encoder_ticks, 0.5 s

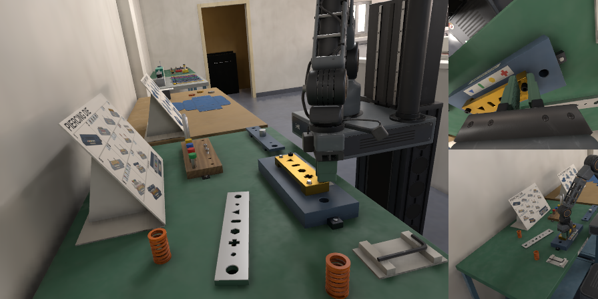R joints -56 31 115 0 34 76, 291 340 78, 0 0 -100, 35 94 0, 17. Torso joints 569. Base. Camera 592 870 371, -14 -93 -34, -98 19 -11
1414,2398,3355,2050,2437,2914,17,569,0,0,2048

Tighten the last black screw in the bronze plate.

1429,2387,3373,2052,2431,2141,17,569,0,0,2048
